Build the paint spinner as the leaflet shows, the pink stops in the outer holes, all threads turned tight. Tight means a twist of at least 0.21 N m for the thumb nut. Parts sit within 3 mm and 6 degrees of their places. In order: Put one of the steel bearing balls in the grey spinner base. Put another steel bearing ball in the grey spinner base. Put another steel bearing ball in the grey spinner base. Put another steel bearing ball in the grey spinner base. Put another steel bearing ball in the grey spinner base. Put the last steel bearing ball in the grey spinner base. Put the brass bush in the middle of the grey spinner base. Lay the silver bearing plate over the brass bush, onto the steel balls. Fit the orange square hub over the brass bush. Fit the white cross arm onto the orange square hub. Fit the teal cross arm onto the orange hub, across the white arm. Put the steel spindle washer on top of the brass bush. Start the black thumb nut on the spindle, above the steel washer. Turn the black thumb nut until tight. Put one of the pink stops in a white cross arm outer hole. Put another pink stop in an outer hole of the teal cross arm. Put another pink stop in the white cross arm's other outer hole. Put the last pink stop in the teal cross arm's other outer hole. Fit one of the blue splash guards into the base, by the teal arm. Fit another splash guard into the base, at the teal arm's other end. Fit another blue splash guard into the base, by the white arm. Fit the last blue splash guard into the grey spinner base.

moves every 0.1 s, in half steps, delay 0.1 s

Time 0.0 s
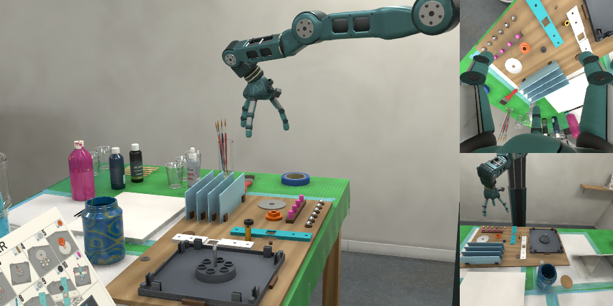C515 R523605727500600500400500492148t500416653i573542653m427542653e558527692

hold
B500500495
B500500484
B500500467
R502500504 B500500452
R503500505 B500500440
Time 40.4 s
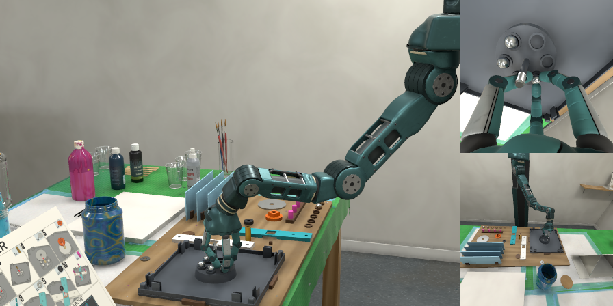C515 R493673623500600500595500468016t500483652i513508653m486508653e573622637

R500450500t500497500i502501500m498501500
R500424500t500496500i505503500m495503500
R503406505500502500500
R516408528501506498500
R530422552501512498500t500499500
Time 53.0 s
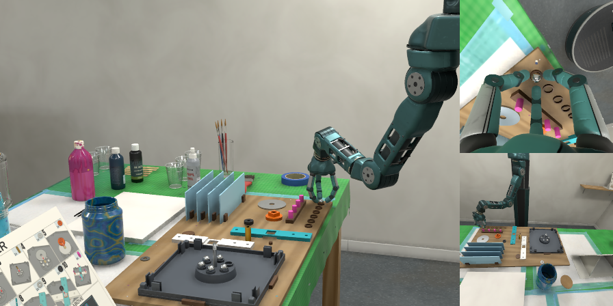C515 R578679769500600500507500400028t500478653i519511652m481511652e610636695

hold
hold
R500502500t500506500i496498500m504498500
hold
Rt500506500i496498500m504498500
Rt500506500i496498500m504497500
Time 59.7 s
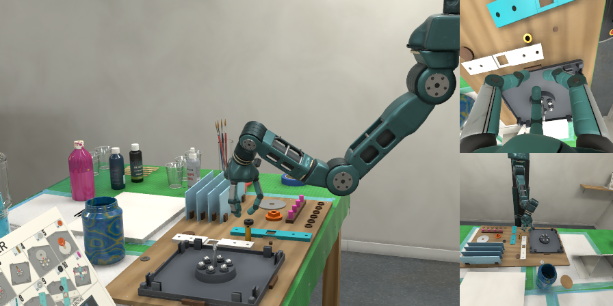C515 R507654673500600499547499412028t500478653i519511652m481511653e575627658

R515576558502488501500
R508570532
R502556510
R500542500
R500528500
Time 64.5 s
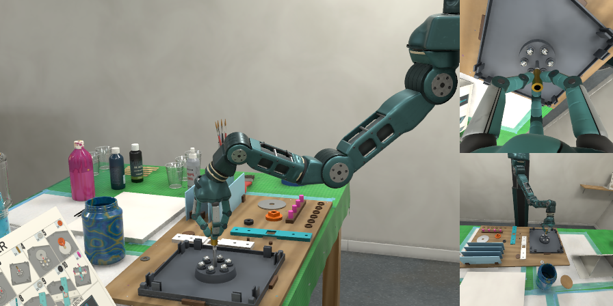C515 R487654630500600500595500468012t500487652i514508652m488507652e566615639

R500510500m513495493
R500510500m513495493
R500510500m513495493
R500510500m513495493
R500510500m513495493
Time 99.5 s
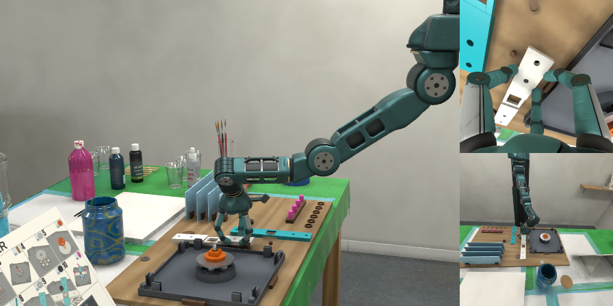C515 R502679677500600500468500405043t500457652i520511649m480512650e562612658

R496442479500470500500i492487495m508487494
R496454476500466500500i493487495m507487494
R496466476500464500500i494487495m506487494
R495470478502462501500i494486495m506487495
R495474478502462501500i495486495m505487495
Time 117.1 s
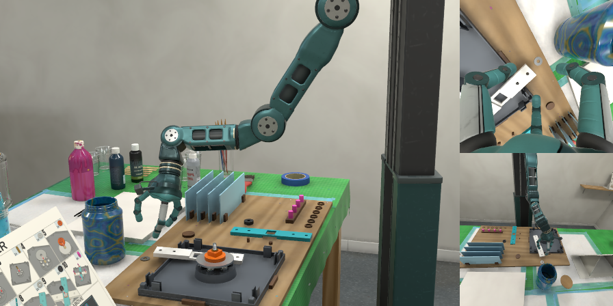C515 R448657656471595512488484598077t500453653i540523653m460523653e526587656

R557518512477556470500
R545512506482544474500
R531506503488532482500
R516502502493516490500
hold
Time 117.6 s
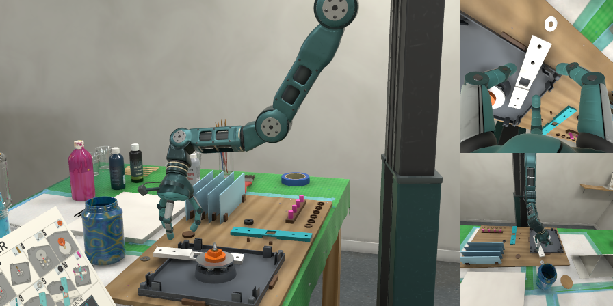C515 R461661658499600501530499595077t500453653i540523653m460523653e530588659

R499500498500500500500
hold
R500500500500498500500
R503500501500484500500
R504502499500468500500
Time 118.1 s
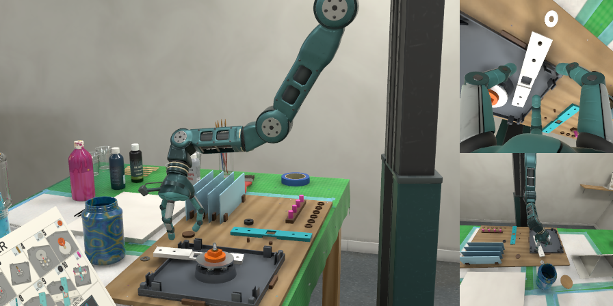C515 R462661658500600500532500595077t500453653i540523653m460523653e530588659

R505504497500450500500
R508504494498434501500
R510504493498426501500
R510506493500424500500
R510504493499424498500
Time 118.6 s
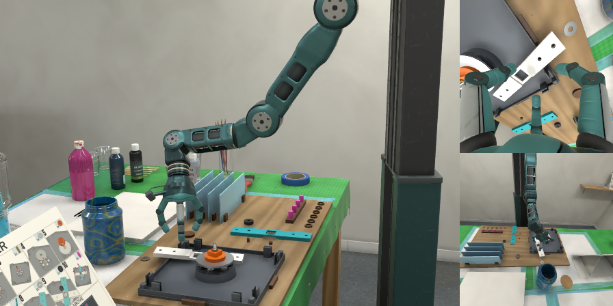C515 R464662657499600499484500599077t500453653i540523653m460523653e522584661

R510504493499424498500
R510504493500426500500
R510504493500426500500
R512504492499424498500
R512502492499424498500
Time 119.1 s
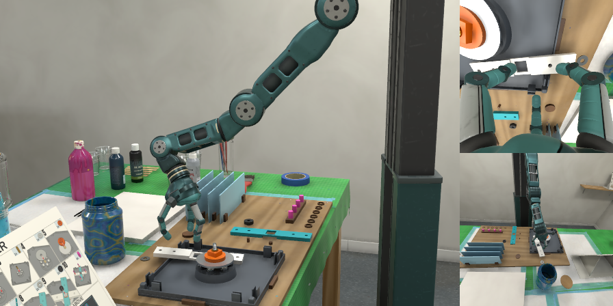C515 R467664656500600499424501565077t500453653i540523653m460523653e511576659

R513502494500426500500
R513504494500424500500
R513504494501424497500
R514500493502424499500
R519498492500426500500
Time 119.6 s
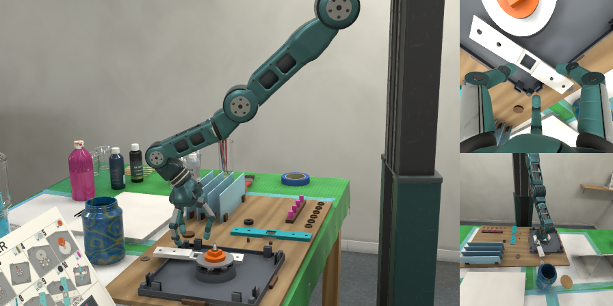C515 R469665654501600499400501507077t500453653i540523653m460523653e507573652

R526496492500426500500
R529492493501426502500
R533490492499424503500
R539490490498424501500
R544490487500424500500
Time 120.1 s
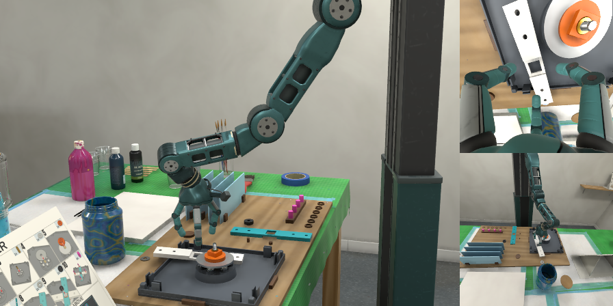C515 R476663652501600500423501436077t500453653i540523653m460523653e525587646

R549496486500426500500
R549502486498430501500
R541506489498444501500
R529506493500460500500
R514504495500478500500
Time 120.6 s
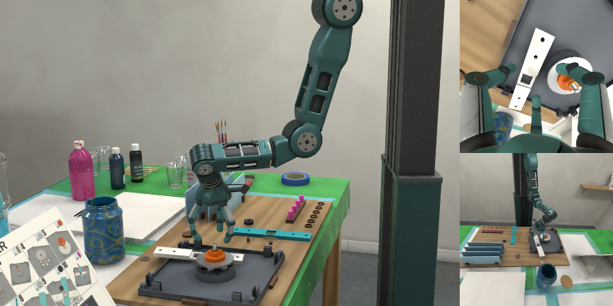C515 R488662649500600500476500403077t500453653i540523653m460523653e548596645

hold
hold
R500500500
R500504500
R502520499
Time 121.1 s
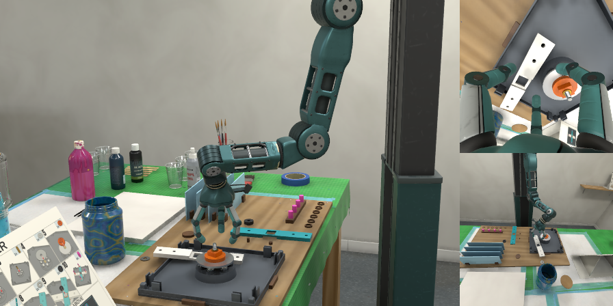C515 R490663649500600500486500401077t500453653i540523653m460523653e551597646

R500540500
R500554500
R500558500
R500546500
R500530500
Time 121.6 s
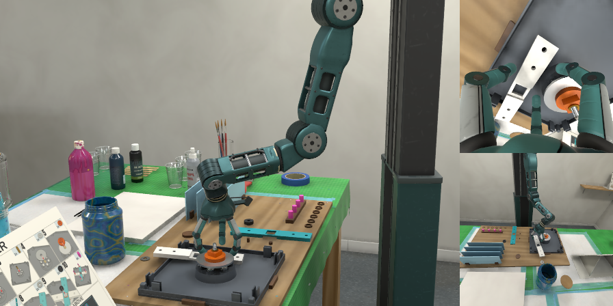C515 R490674649501600500486500401077t500453653i540523653m460523653e549596645

R500514500
hold
hold
Rt500503500i497498500m502499500
Rt500505500i495497500m504497500
Rt500505500
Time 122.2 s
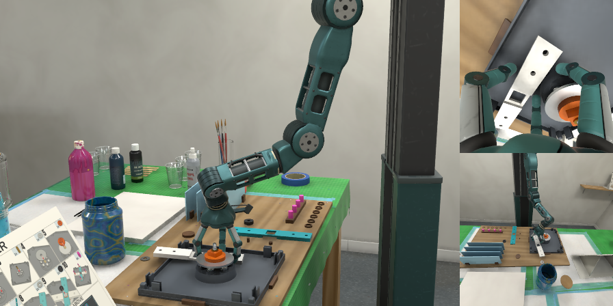C515 R490678648500600500486500401077t500453653i540523653m460523653e547596645

Rt500506500i495497500m504497500
Rt500506500i495497500m504497500
Rt500506500i495497500m505497500
Rt500500499i495497500m505497500
Ri495497500m501500500
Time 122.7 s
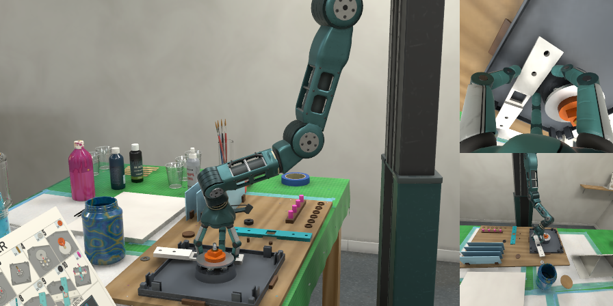C515 R490678649500600500486500401061t500462653i533519653m466520653e547596645

Ri495497500
Ri495497500m499501500
Rt500500501i494497499
Ri494497499
Ri494497499
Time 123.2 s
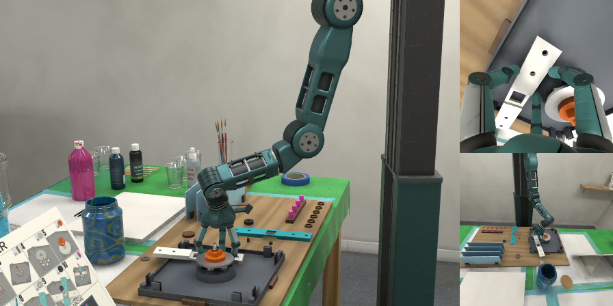C515 R490678649500600500486500401058t500459652i528516653m466519653e547596645

Ri495497500
Ri495497500
Rt500501499i495497499
Ri494496499
hold
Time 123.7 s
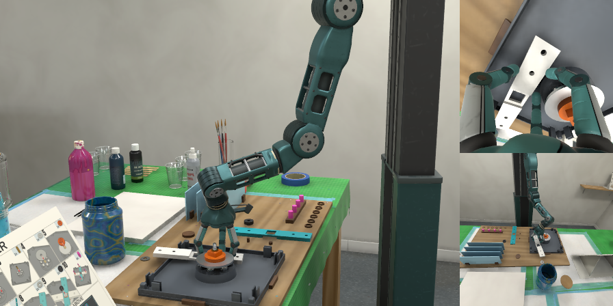C515 R490677648500600500486500401056t500458653i524514653m466519653e547596645

Ri494496499
Rt500501500i493496499
hold
Ri493496499
Rt500501500i492496499
hold
R499502503501500502500i491495498
Ri491495498
Ri491495498
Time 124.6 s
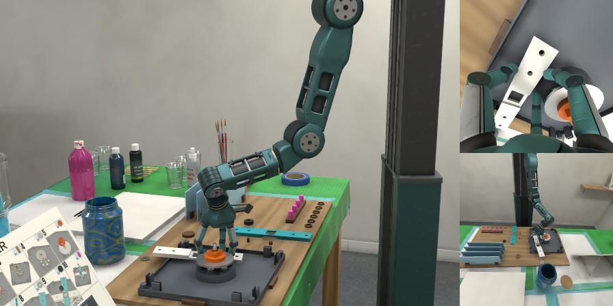C515 R491677648500600500485500401054t500456653i519511655m466519653e548596645

Rt500501500i491495498
R498504501i490494498
Ri490494497
Ri489494497
Rt500501499i489494497
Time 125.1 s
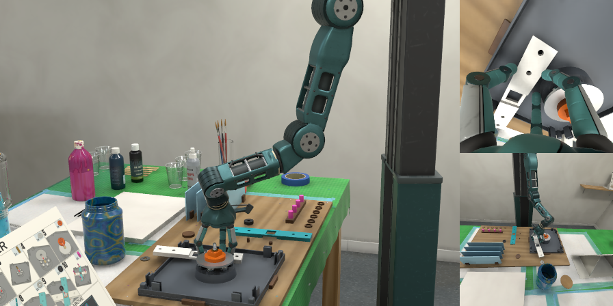C515 R491677648500600500485500401053t500454653i517510655m466519653e548596645

hold
Ri489494497
Rt500505499i488493494m506497498
Rt500508499i487492492m508495498
hold
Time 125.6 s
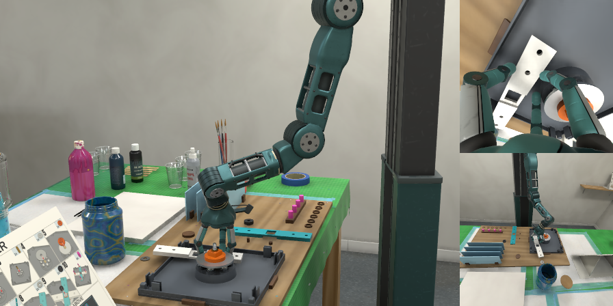C515 R490677648500600500485500401050t500452652i513508656m469518652e548596645

hold
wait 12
R500500500
hold
hold
hold
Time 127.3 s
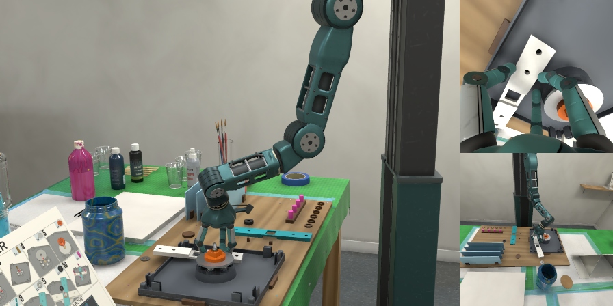C515 R491677648500600500485500401043t500452652i510506653m474515651e548596645

Rt500507499i493496496m499500500
Rt500505500i505503500m495503501
Rt500502500i522513501m488507502
Rt500501500i530517500m486508502
R500502500i530517499
Ri516509498
Ri506503499
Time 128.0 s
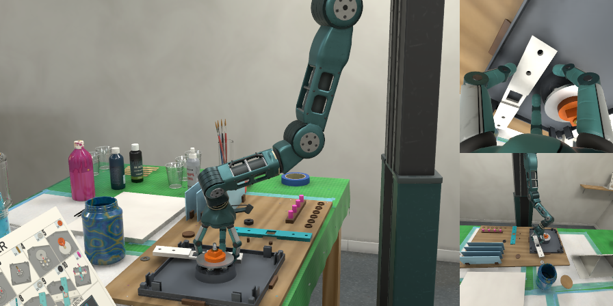C515 R490677648500600500485500401072t500453652i535520653m461522653e548596645

hold
hold
R499502503
R498502504t500501500
R498500504
R499500503i499500500
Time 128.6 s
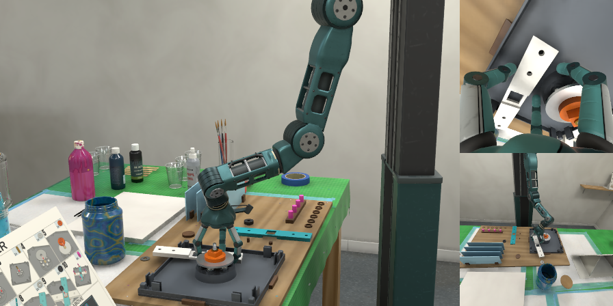C515 R490678649500600500485500401078t500453652i541524652m460523653e548596645

hold
R499500503500502500500
R499500503
R499500503
R499500503
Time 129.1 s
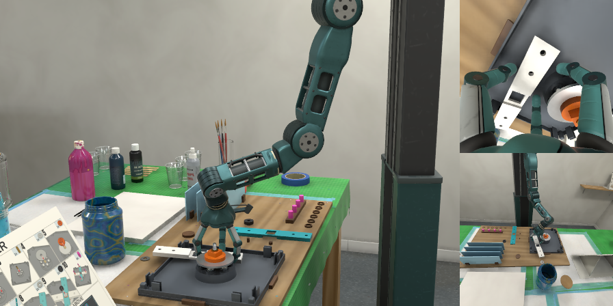C515 R490678650500600500485500401077t500453652i541524652m460523653e547596645

R499500503
R499500503
R499500503
R501500504
hold
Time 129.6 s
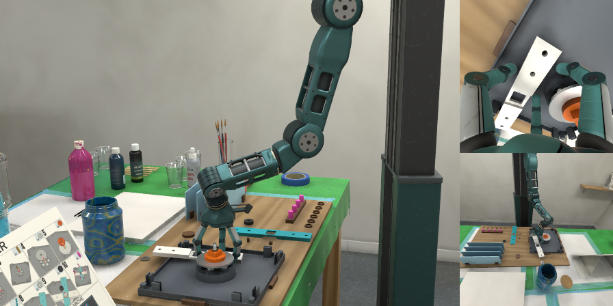C515 R490678650500600500485500401077t500453652i541524652m460523653e547596645

R499500503
hold
R498502501
R500504500
R500504500
R500504500
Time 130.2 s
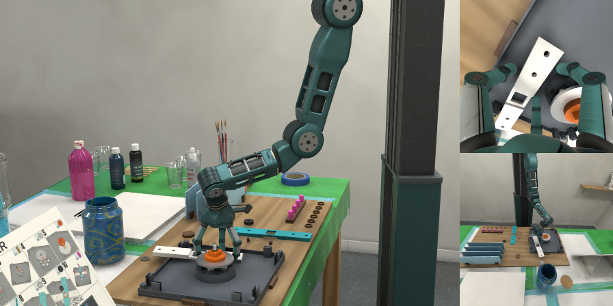C515 R490678651500600500485500401077t500453652i541524652m460523653e547596645

R500504500
hold
R500502500
hold
hold
Rt500502500i499499500m502499499
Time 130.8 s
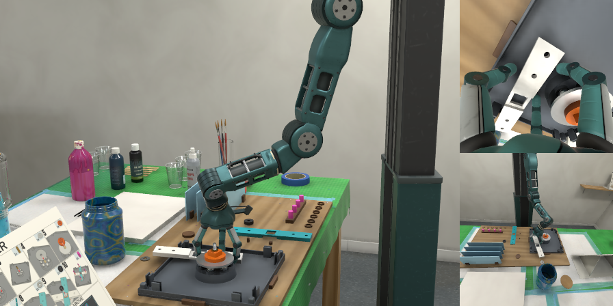C515 R490679651500600500485500401077t500453652i541524652m460523653e547595645

Rt500505500i496498500m505497499
Rt500505500
Rt500505500i496498500m504498500
Rt500505500i496498500m504498500
Rt500505500i496498500m504498500
Rt500505500i496497500m504498500
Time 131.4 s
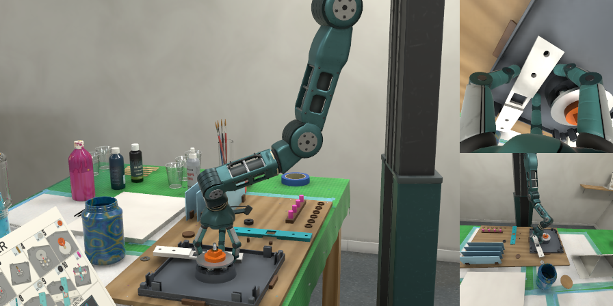C515 R490679651500600500485500401064t500461653i536521652m465520652e547595645

Rt500499500i496497500m504498500
Rt500499500i496497500
Ri501500500m504497500
Rm504497500
Rm505497500
hold
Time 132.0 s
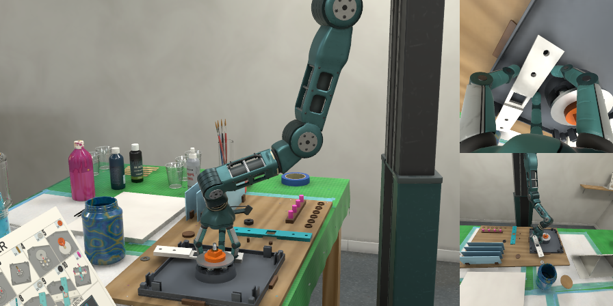C515 R490679651500600500485500401061t500460653i533519653m468519653e547595645

Rm505497500
Rm505497500
Rm506497500
Rm506496499
Rm507496499
Rm507496499
Rm507496499
Rt500502499m507496499
Rt500502499m508496499
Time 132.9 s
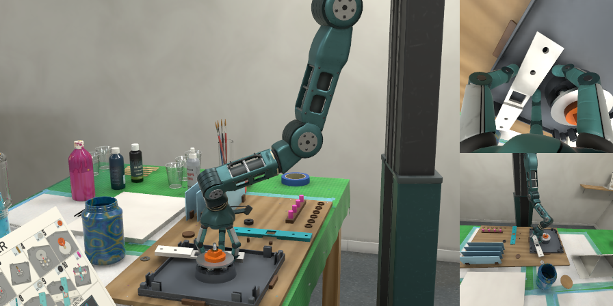C515 R490679651500600500485500401058t500457653i534520653m474515654e547596645

Rt500502499m508495498
Rt500501500
Rm508495499
Rt500501500
Rm508496499
Rt500501499m509495498
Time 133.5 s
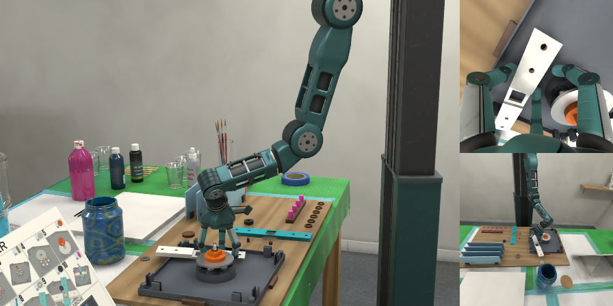C515 R490679651500600500485500401057t500454653i534520653m478513655e547595645

Rm509495498
Rt500501500m509495498
Rt500501500m509495498
Rt500501500m509495498
Rt500501500m509495498
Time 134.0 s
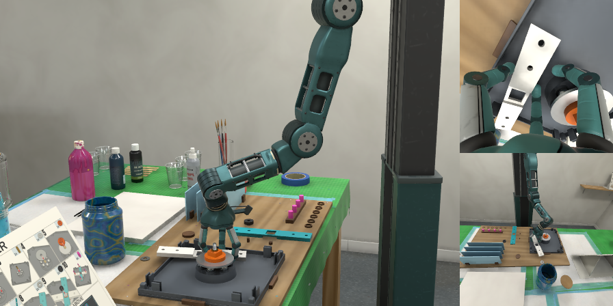C515 R490679651500600500485500401055t500451653i534520653m484509655e547595645

Rt500501500m509495498
Rt500501500m509495498
Rt500500499m509495498
Rt500504499i496498499m508495495
Rt500514498i485491495m517490488
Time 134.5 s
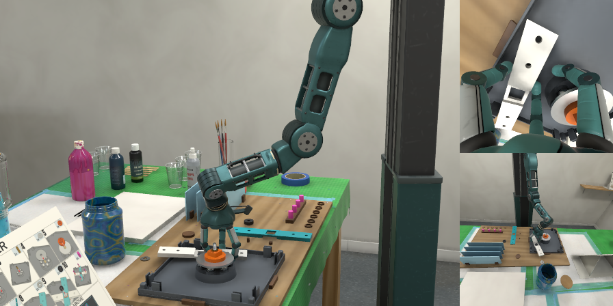C515 R490679651500600500485500401053t500447653i534520653m489506655e547595645

Rt500524496i475486490m525486480
Rt500527495i475486489m526485479
Rt500528494m526485480
Ri494497498
Ri500500501m524486481
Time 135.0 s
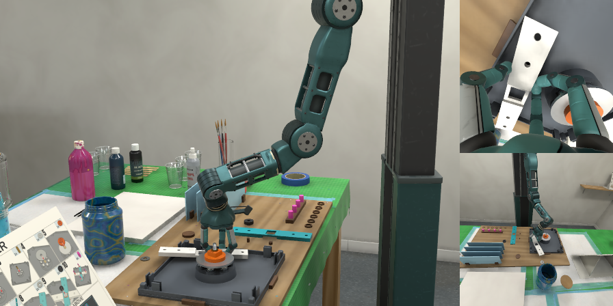C515 R490679651500600500484500401028t500448652i508504642m495503651e547595645

hold
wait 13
Rt500501500i512507506m494503500
Rt500501500
Rt500501500i512507506m494503500
Rt500501500i512507505m494503500
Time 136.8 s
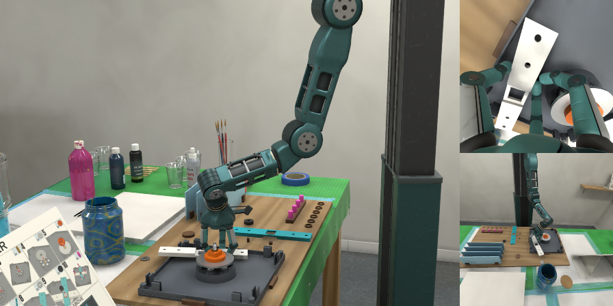C515 R490679651500600500485500401038t500447652i516509647m491505651e547595645

Ri510506504m494503499
Rm494503499
Rm494503499
Rm493504500
Rm491505502
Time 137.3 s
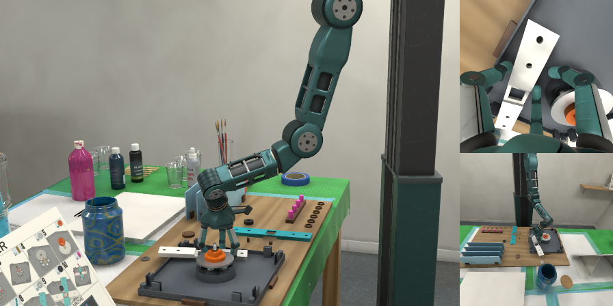C515 R490679651500600500485500401054t500447652i528516653m483510650e547595645

Rm490506502
hold
hold
R504500499500498500500
R508500502500494500500
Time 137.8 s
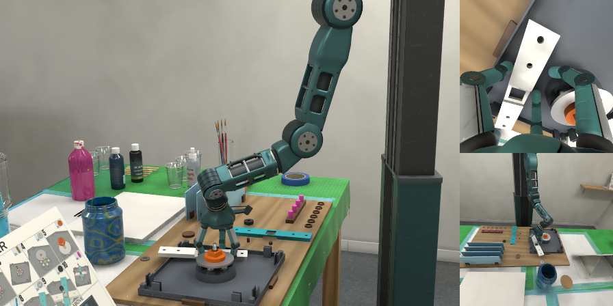C515 R490679651500600500485500401062t500447652i529517653m472516652e547595645

R510500500500492500500
R510500500500492500500
R510500500500492500500
R510500500500492500500
R509500499500494500500
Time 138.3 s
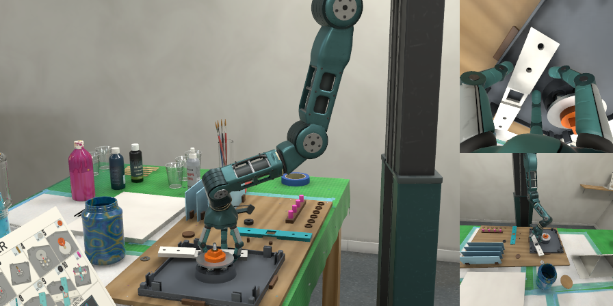C515 R492679651500600500491500400063t500448652i529517653m471517652e550596646

R507500500500494500500
R506500501
hold
hold
hold
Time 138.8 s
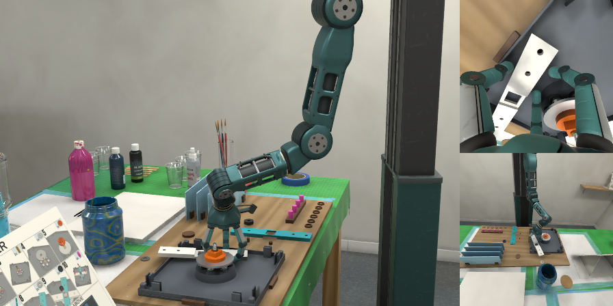C515 R494679651500600500495500400063t500448652i529517653m471517652e553597646

Rt500515501
Rt500510503
Rt500509503
Rt500507503
Rt500508502
Rt500511501i499499499
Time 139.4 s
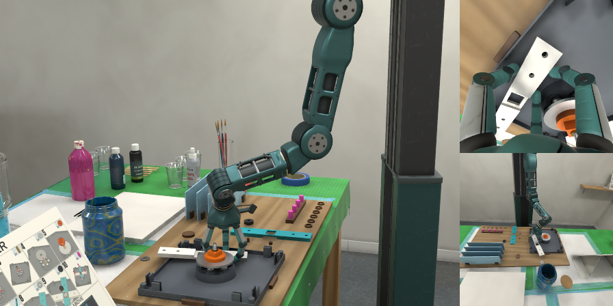C515 R494679651500600500495500400056t500458656i529517653m471517652e553597646

Rt500511500i498499499
Ri497498499m501499501
hold
Ri496497499m502499501
hold
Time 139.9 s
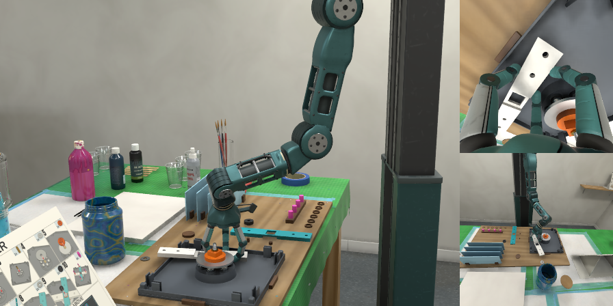C515 R494679651500600501495501400055t500460658i529517653m471517653e553597646

hold
Rt500520494i496497500m502499499
hold
Ri495497500
Rt500516495i494496499
Rt500515496m502499499
Ri493496499
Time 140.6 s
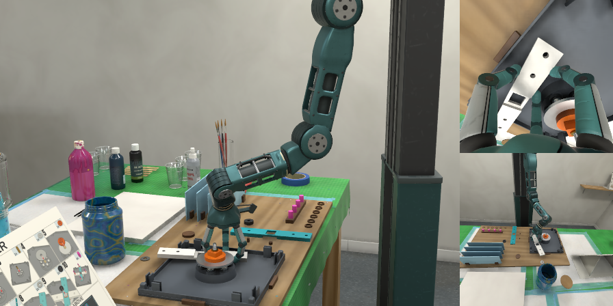C515 R494679651500600501495501400054t500462656i529517654m471517653e553597646

Rt500513496
hold
hold
Rt500511497i493496499m501499500
Rt500510497
Ri492496499
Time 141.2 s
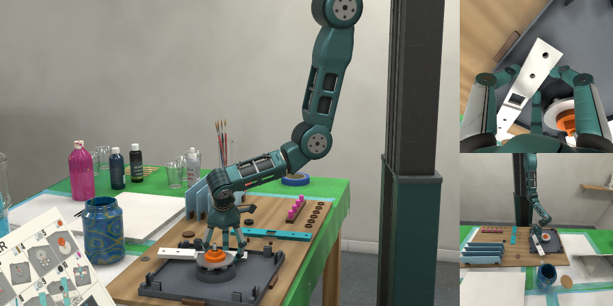C515 R494679651500600500495500400054t500461655i529517654m471517653e553597646

Rt500509497
Rt500508497i492495498
Ri491495498
Rt500506498m501499499
Rt500505498
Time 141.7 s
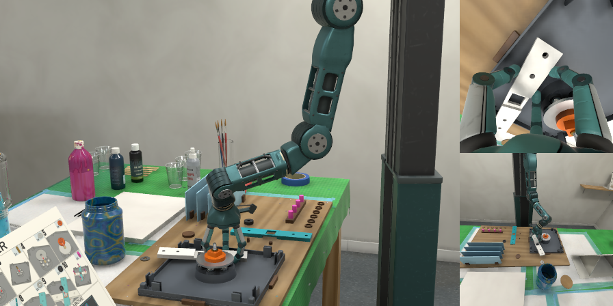C515 R494679651500600500495500400054t500460654i527516654m471517653e553597646

Rt500504498
Rt500504499i494497499
Rt500513497i487492495m510494497
Rt500522494i477487489m520488492
Rt500528490i470482482m527484486
Rt500529490i473484484m522487489
Rt500529490i476485486m517490491
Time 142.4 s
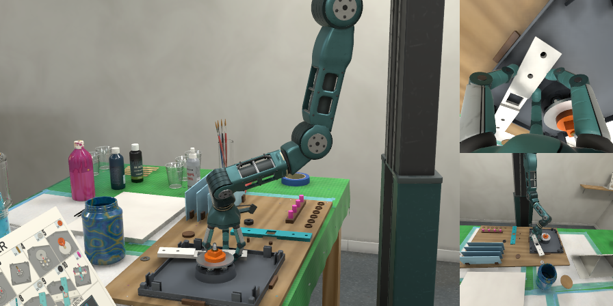C515 R494679651500600500495500400045t500458653i522512652m479512650e553597646

R500496500i482488490m512492494
R500476500i478487487m517490491
R500454500500498500500
R500432500500496500500
R502422499500490500500
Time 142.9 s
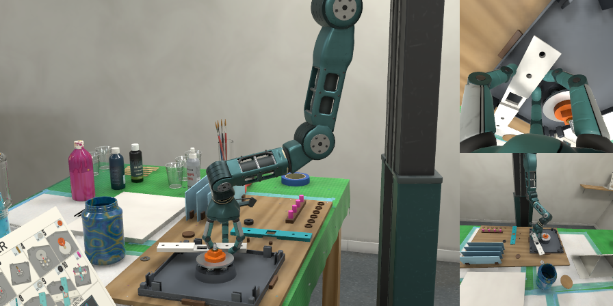C515 R494673651500600500496500400040t500456653i518510650m482510649e555597647

R502432496500480500500
R503452493502470499500
R502466492502464499500i480488488m515491492
R502472492502460499500
R504478492502460499500
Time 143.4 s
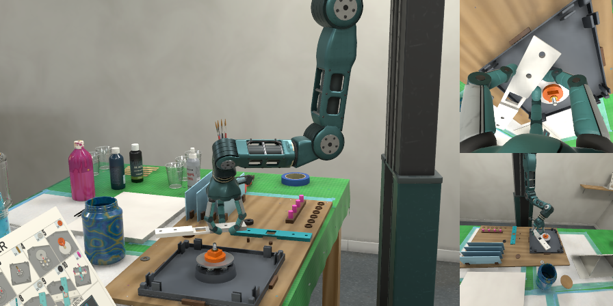C515 R494658650501600501520501402039t500456653i517510650m483510649e561598648

R504482492501462502500
R503484493501462502500
R502486492500462500500
R502488492502462499500
R502490492503462501500
